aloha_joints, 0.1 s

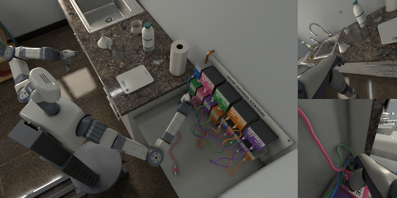R joints 14 56 2 85 65 -52 -87, 604 -567 54, 57 -53 -63, 53 82 -20, 19, tips 15 25 124, 15 74 125, 6 44 75, -10 40 66, -21 39 60. L joints 93 60 -60 140 79 -102 75, 402 198 271, 0 0 -100, -100 0 0, 96, tips 15 12 123, 21 -106 124, 4 -106 125, -13 -107 122, -28 -104 102. Torso joints 633. Base. Camera -152 -688 1375, 42 26 -87, 47 -88 -4
[1.623, 1.044, -1.043, 2.443, 1.385, -1.788, 1.303, 1.00, 0.015, 0.012, 0.123, 0.021, -0.106, 0.124, 0.004, -0.106, 0.125, -0.013, -0.107, 0.122, -0.028, -0.104, 0.102, 0.237, 0.972, 0.038, 1.481, 1.135, -0.911, -1.525, 0.20, 0.015, 0.025, 0.124, 0.015, 0.074, 0.125, 0.006, 0.044, 0.075, -0.010, 0.040, 0.066, -0.021, 0.039, 0.060, 0.633, 0.000, 0.000, 0.000]

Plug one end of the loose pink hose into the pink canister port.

[1.624, 1.045, -1.042, 2.445, 1.387, -1.789, 1.304, 1.00, 0.015, 0.012, 0.123, 0.021, -0.106, 0.124, 0.004, -0.106, 0.125, -0.013, -0.107, 0.122, -0.028, -0.104, 0.102, 0.099, 1.034, 0.149, 1.605, 1.173, -0.942, -1.453, 0.19, 0.015, 0.025, 0.124, 0.015, 0.073, 0.125, 0.006, 0.043, 0.074, -0.010, 0.040, 0.066, -0.021, 0.039, 0.059, 0.633, 0.000, 0.000, 0.000]
